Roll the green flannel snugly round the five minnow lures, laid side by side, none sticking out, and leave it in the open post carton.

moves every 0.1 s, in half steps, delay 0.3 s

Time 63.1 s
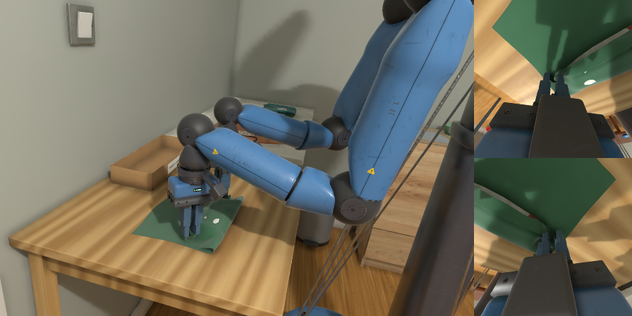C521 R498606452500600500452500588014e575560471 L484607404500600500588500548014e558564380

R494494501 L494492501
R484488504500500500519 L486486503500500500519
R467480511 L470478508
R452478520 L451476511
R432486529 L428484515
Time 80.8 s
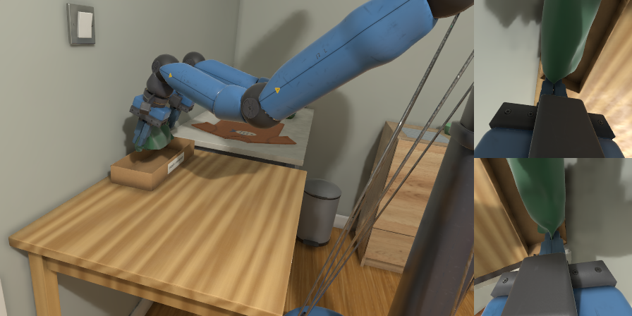C521 R448583525467594508409466521004e543538497 L436583475467594507592534480007e517535420

R502536499 L500536500
R502550499 L500550500
R500552500 L500552500
R500546500 L502546499
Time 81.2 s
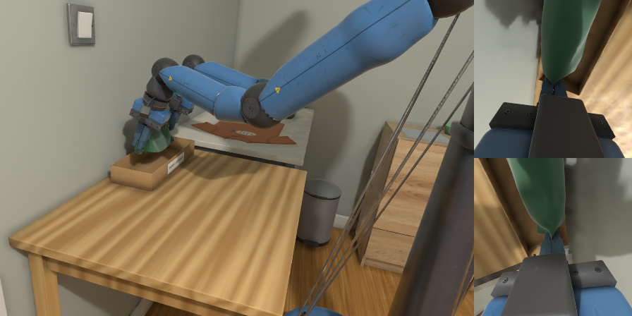C521 R448586525467594508409466521004e543538497 L436587475467594507592534480007e517535420

R500542500 L502540499
R502538499 L502538499
R502536499 L500536500
R500536500 L500534500
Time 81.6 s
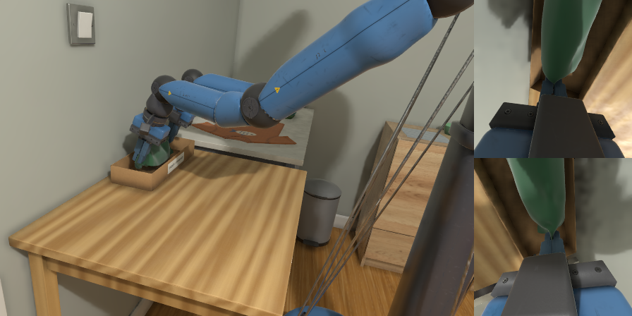C521 R448598525467594508408466521004e544539497 L436598475467594507592534480007e517535420

R500528500 L500528500
R502520499 L502522499
R502510499 L502510499
hold
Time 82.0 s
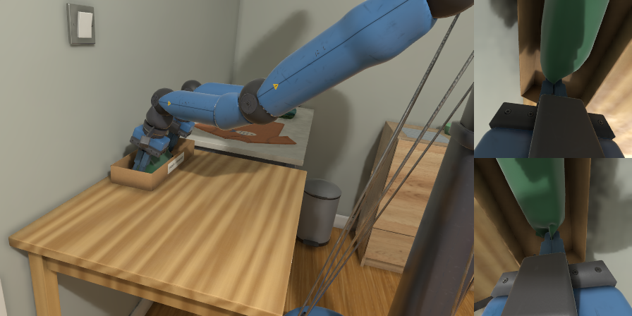C521 R447606525467594508408466521004e543538497 L436606475467594507592534480007e515533421

hold
R500502500
hold
hold
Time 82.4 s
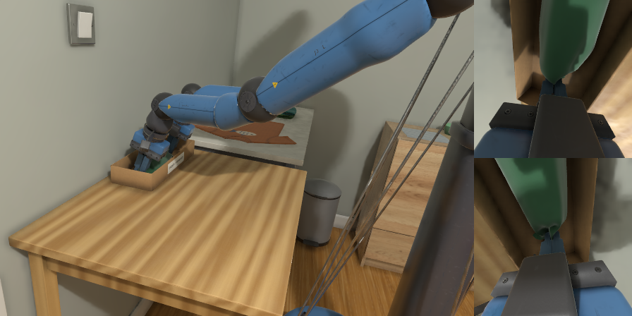C521 R448608525467594508409466521004e542537497 L436608475466594507592534480007e515532421

L500500500
hold
hold
hold
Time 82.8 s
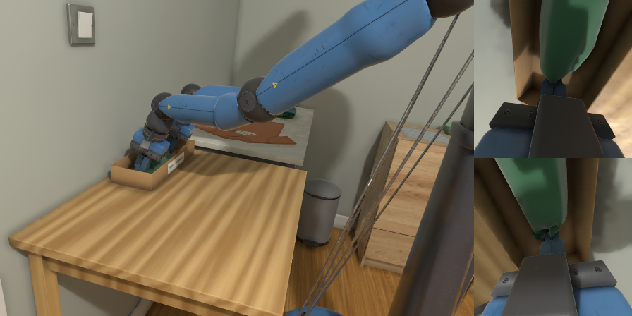C521 R448608525467594508409466522004e542537497 L436608475467594507592534480007e515532421

hold
hold
hold
R500500500500500500523 L500500500500500500521
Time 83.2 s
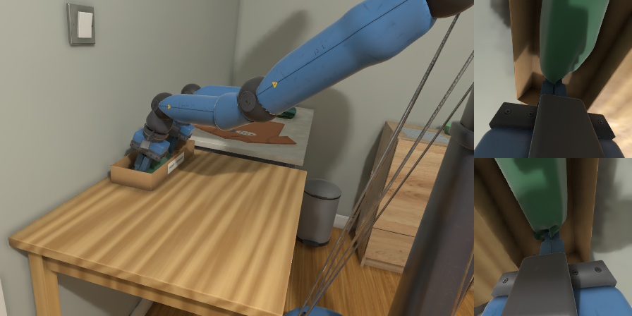C521 R448608525467594508409466521004e542537497 L436608475467594507592534480007e515532421

hold
hold
hold
hold
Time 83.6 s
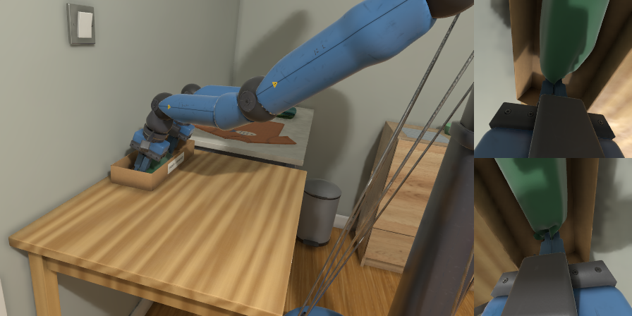C521 R448608525467594508409466522004e542537497 L436608475467594507592534480007e515532421

hold
R502494499 L500496500
R501486502 L500486500
R502474503 L501472497
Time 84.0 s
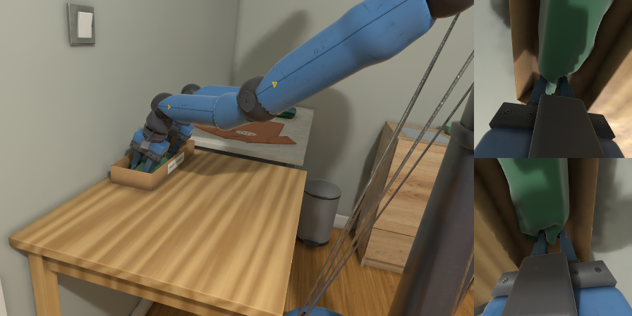C521 R448608525467594508409466522027e542537497 L436608475467594507592534480028e515532421

R502454503 L500454496
R502440503 L501440493
R501432506 L501432493
R513434507500500500532 L508436489500500500532
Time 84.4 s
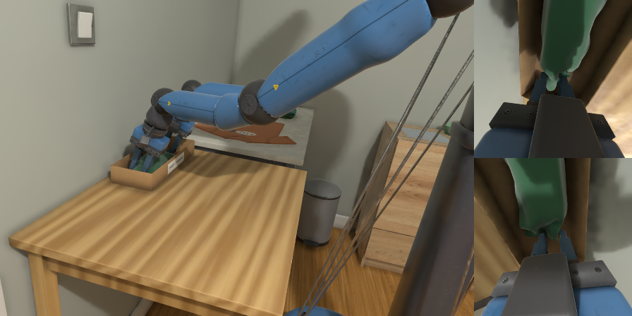C521 R448604525467594508409466522027e543538497 L436604474467594507592534480028e516533420

R536444503 L529446482
R562460500 L553458472
R583472497 L576472464
R597480496 L587482458
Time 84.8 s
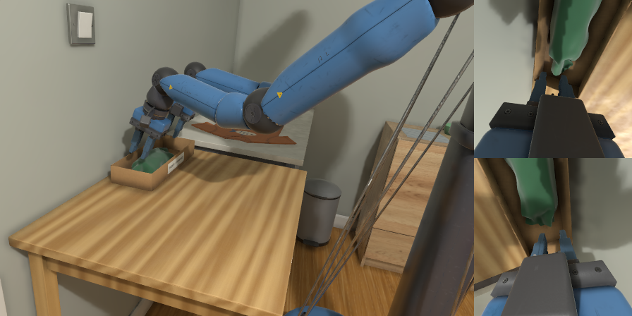C521 R450589527466594508409465522027e545540497 L437590472466594508592535480028e518537418

R599486497 L588486457
R592488497 L584488462
R579490497 L573490466
R561492498 L556492473
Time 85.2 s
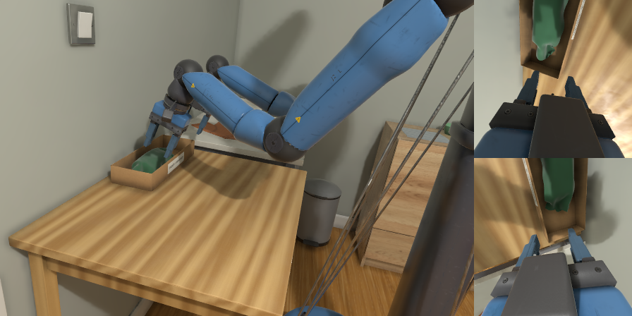C521 R469583526466594508409465522059e558550495 L454583464466594508591535480060e530549410

R540496498 L537496484
R522500499 L520498491
R509500500
hold
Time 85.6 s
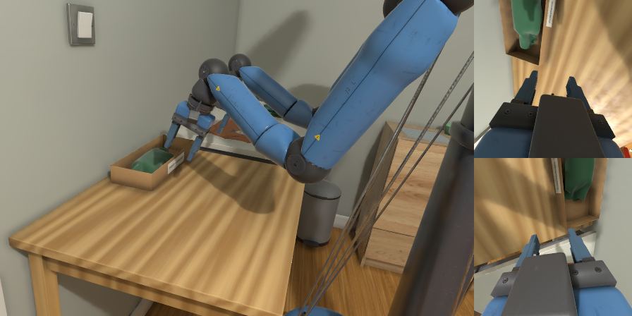C521 R485581526466594508409465522059e571557493 L468581457466594508591535480060e541556403

hold
L500500500
hold
hold
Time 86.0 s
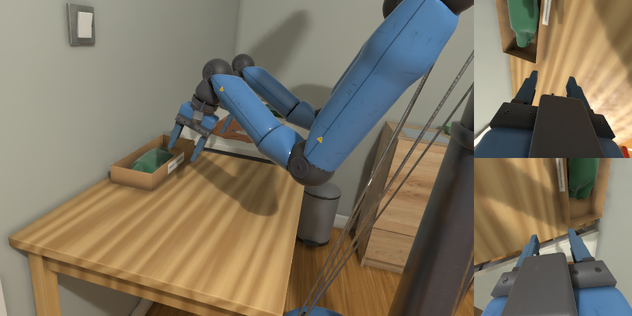C521 R486581526467594508409466521059e573558492 L470581457466594508592534480060e543557402

hold
hold
hold
hold
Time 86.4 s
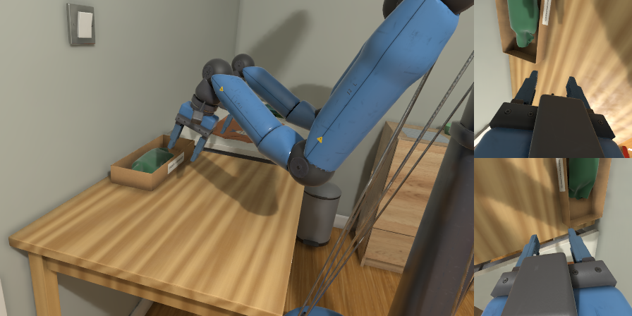C521 R486581526467594508409466522059e573558492 L470581457466594508592534480060e543557402

hold
hold
hold
hold
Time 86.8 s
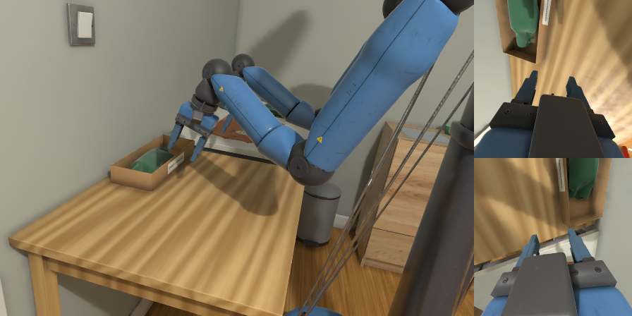C521 R486581526467594508409466522059e573558492 L470581457466594508592534480060e543557402

done
